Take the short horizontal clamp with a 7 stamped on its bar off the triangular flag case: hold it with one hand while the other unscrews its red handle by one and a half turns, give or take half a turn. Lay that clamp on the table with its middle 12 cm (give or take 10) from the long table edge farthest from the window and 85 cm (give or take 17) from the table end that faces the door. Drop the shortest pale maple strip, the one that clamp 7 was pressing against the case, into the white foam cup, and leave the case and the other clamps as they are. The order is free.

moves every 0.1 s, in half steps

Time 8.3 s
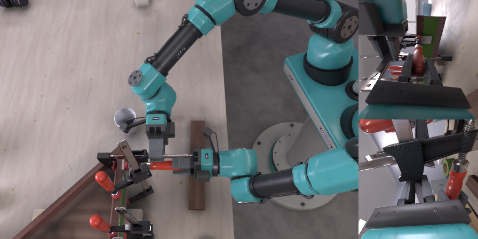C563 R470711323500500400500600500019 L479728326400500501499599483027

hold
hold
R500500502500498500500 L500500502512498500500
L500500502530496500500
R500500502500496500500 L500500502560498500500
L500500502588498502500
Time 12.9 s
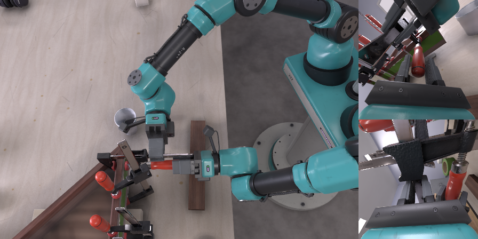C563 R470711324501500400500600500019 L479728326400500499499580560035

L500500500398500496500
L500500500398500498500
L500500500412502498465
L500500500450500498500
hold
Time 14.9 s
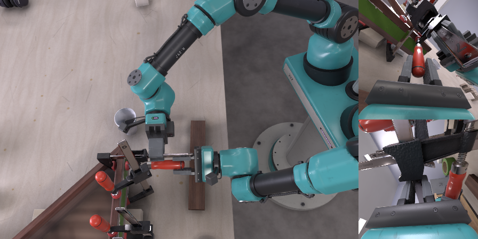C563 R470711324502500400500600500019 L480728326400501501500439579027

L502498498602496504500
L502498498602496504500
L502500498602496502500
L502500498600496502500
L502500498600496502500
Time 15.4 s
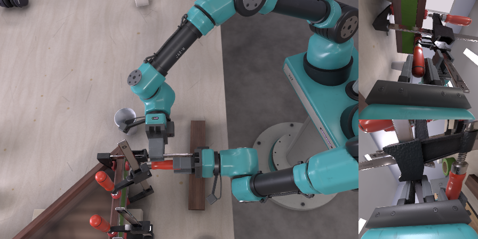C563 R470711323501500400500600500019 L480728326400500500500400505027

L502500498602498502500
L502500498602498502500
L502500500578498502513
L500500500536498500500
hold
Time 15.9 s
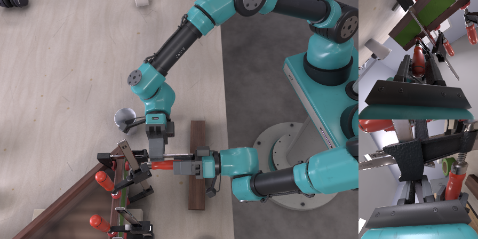C563 R470711323501500400500600500019 L480728326400500499500423436040

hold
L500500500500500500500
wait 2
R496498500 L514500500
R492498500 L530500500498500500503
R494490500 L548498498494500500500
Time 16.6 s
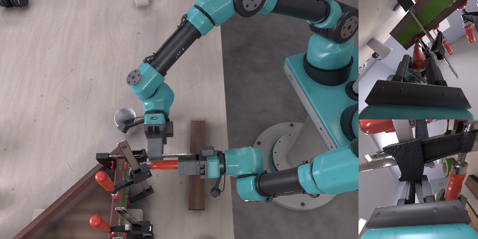C563 R469711324501500400500600500019 L484728326400500499500423437043

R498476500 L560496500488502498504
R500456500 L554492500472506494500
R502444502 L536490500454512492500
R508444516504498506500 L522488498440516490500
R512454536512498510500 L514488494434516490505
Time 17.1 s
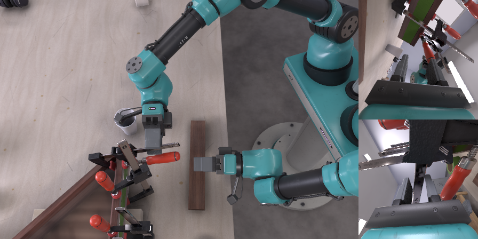C563 R470700326502503400498600503034 L495726326401508507491404472049

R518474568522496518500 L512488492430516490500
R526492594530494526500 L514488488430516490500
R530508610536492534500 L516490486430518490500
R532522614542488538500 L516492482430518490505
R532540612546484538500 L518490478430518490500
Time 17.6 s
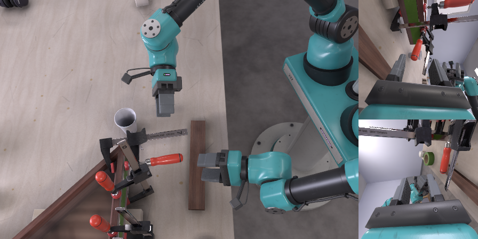C563 R477700353504536407469589533038 L499723321403523513484410540054

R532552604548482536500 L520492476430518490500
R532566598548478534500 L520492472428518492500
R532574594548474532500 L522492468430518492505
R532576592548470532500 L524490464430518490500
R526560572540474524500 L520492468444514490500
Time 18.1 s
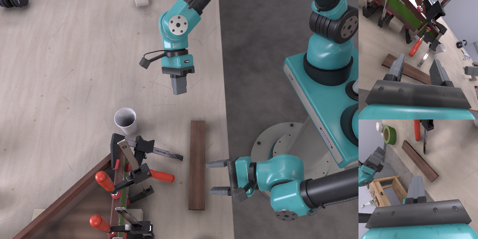C563 R486718380506573432436555553000 L506721312408538509491456589059

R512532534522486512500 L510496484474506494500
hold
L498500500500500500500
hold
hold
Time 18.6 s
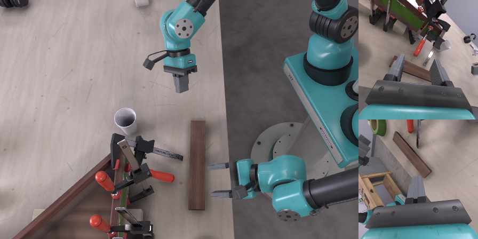C563 R487720382506577436432550554000 L506720311409540508491462592059

R500500488494504504540 L512502496500498498500
R498500474488508510540 L528504490
R496502456480516518540 L552504484502494496500
R494504440476526526536 L572506480504492494500
R490502432478536532500 L588508480504490492500
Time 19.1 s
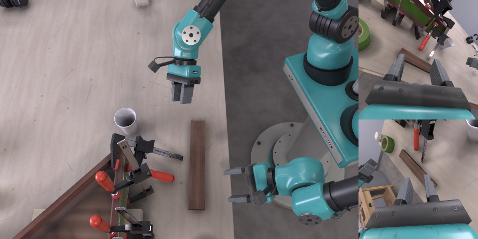C563 R486720370484565426433547557033 L519722307410543504485461591059

R488504434484540532500 L590512484504490492500
R490506456492530524500 L564508490502492494500
R494506476498518514500 L534504496502496496500
R494502486502514508500 L520502500502498496500
R498502484502512508500 L520504498
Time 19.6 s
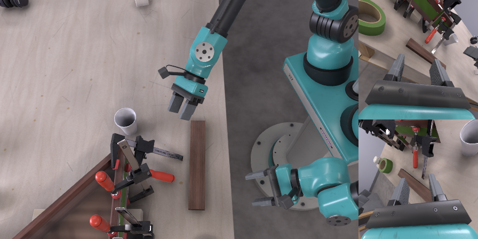C563 R484721361457557430439539569046 L533723305412547500479460589059

R498506484502512508500 L520504498500498498500
R496506486502512508500 L518502498
R496502484500512508500 L520502498502498498500
R494504486502512508500 L520502500502496498500
R492508478508520510500 L520502500
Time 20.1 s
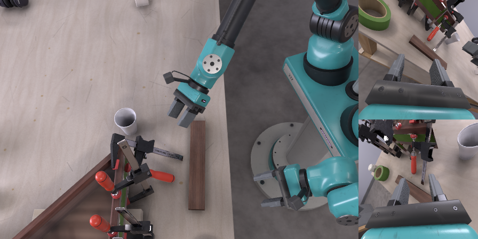C563 R483723357446555436444534576046 L538724305413548499476460588059

R488516470514530510500 L520502500500498498500
R486522464518538512500 L520504500
R486526462524540512500 L512502498502498498500
R482530462528544510500 L504500500
R484534462532548502500 L500500500500500500500
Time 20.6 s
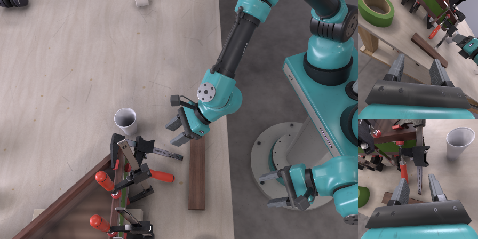C563 R478730347422558475476509597046 L542724305413550497474459588059

R488532464532550498500
R492532466530546492500
R498530468526540488500
R500522476520530488500
R502514484512520492500
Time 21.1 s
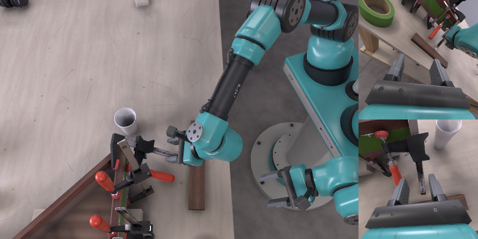C563 R477737339426565519512485598046 L542724304413550497474459588059

R502506492504510496500
R502502498
hold
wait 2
R494504502500498500496
R486510506498498500491
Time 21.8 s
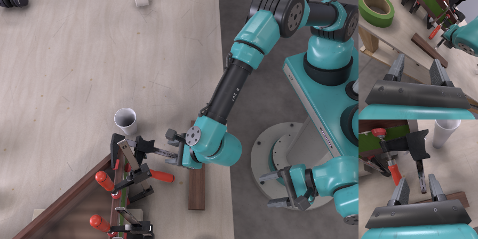C563 R477738338428566521514484598046 L542724304413550497474459588059

R476516512494498502500
R468522516492496504496
R466526516494496504500
R470524512496498502500
R474520508
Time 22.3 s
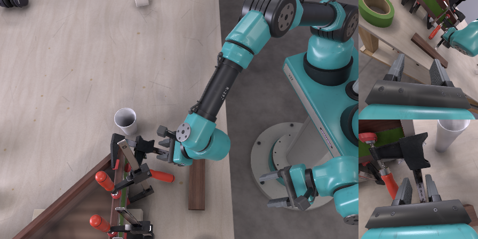C563 R469744342426565516512489599033 L542724304413550498474459588059

R478518506
R484512504
R490506502
R496504500
hold
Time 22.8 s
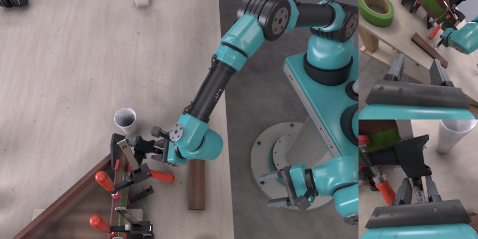C563 R465747343426565516512490599033 L542724304413550498474459588059

R500500500500500500467
hold
hold
hold
hold
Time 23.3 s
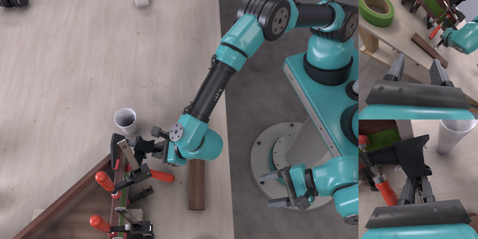C563 R465747343426565516512490599019 L542724304413550498474459588059

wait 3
R504494498
R510486498
R518470500
R528458502
R534454518500498502500
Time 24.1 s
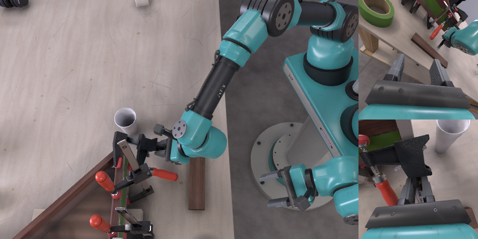C563 R469742343426566516512489599019 L542724304413550498474459588059

R538456536502498496500
R540466560504498490500
R542478578506496484500
R540488594504496478500
R538496598504496476500
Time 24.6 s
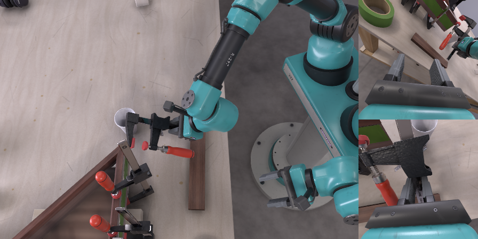C563 R480735360436575516506484599019 L542724304413549498474459588059

R532504602502496474500
R526510602500498474500
R520518602496500474500
R518520602494500472500
R516520604492502474500
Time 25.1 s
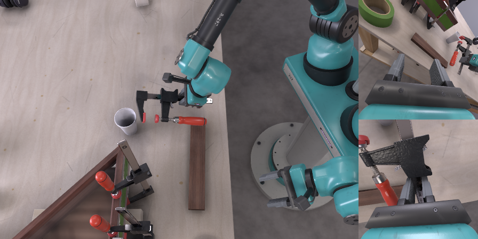C563 R488740388458590514499484599019 L542724304413549498474459588059

R514522602490502476500
R514522600488504476500
R514520600486506478500
R514524590486506484500
R512530578486506488500
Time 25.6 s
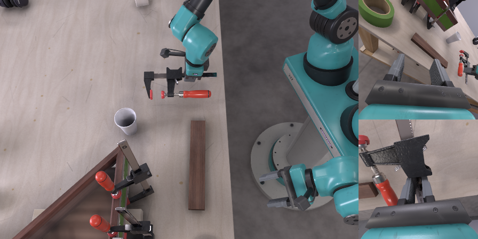C563 R492746413479598506499494600019 L542724304413549498474459588059

R508538556490504494500
R506544538
R504544520
R502536510
R502524506
